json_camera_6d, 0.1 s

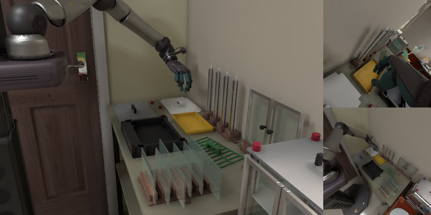R 104 -87 1272, 11 97 21, 57 11 -81, 19, tips 15 30 125, 23 63 125, 6 64 125, -10 40 66, -22 39 59. Base. Camera 506, -1 -94 -35
{"arm": {"position": [0.104, -0.087, 1.272], "rotation": [0.812, -0.206, 0.546, 0.574, 0.114, -0.811], "gripper": 0.019, "thumb": [0.015, 0.030, 0.125], "index": [0.023, 0.063, 0.125], "middle": [0.006, 0.064, 0.125], "ring": [-0.010, 0.040, 0.066], "little": [-0.022, 0.039, 0.059]}, "base": [0.000, 0.000, 0.000]}

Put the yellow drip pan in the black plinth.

{"arm": {"position": [0.106, -0.023, 1.296], "rotation": [0.822, -0.212, 0.529, 0.558, 0.118, -0.821], "gripper": 0.019, "thumb": [0.015, 0.030, 0.124], "index": [0.023, 0.064, 0.125], "middle": [0.006, 0.064, 0.126], "ring": [-0.010, 0.040, 0.067], "little": [-0.021, 0.039, 0.059]}, "base": [0.000, 0.000, 0.000]}
